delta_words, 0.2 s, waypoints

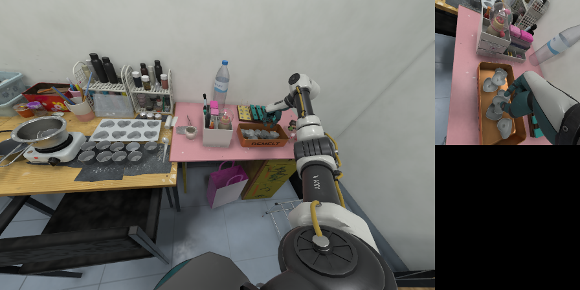R 323 429 592, 10 99 -10, -87 14 47, 5, tips 15 32 124, 15 61 125, 6 43 74, -10 40 66, -22 39 59. Base. Head -38 36. Camera 543, 10 71 69, 99 -13 0

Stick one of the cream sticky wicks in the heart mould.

R left 1 near 1 tipaway 0 open 1t500500500i499500500m500500499r500500500l500500500 B504478511
